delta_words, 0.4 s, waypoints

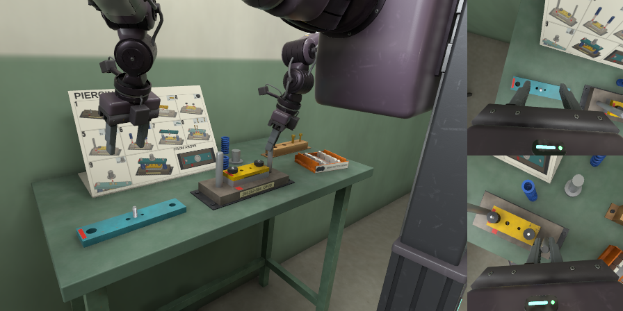R 124 275 870, -28 95 12, 39 0 92, 15. L -230 208 629, -25 94 24, 68 -1 74, 60. Base. Camera 391, 1 34 94, 100 -4 0

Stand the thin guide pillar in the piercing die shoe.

R down 12 tipaway 0 close 15 L right 0
